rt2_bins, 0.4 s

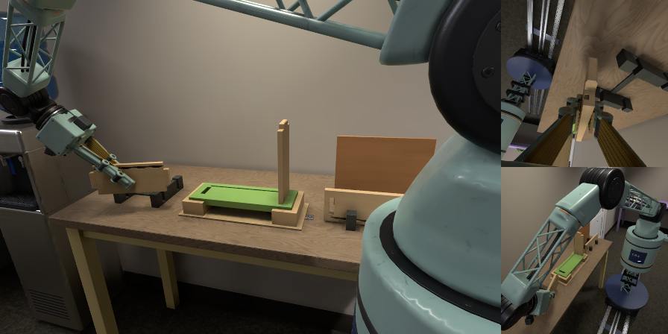R 776 -375 106, -63 -22 -75, 33 -95 0, 12. Camera 168 299 431, 30 -89 -34, -95 -30 -5

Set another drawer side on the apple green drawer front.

0 106 120 144 160 102 150 255
